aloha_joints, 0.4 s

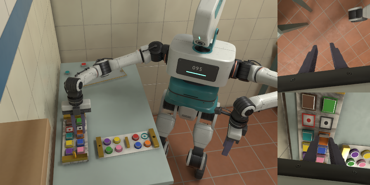R joints 61 57 -38 72 70 -101 -25, 541 -471 48, 15 9 -98, -50 86 0, 29. L joints 118 44 -110 103 -71 86 -37, 449 210 113, 0 0 -100, -100 3 0, 38. Torso joints 277. Base. Camera 1256 33 1014, -73 -22 -64, -32 94 5
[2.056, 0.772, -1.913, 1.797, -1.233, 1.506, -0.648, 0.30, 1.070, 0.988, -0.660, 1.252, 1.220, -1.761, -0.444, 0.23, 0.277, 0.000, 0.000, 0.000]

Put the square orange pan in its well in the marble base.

[2.056, 0.772, -1.913, 1.797, -1.233, 1.506, -0.648, 0.30, 1.040, 0.990, -0.659, 1.255, 1.219, -1.732, -0.446, 0.16, 0.277, 0.000, 0.000, 0.000]
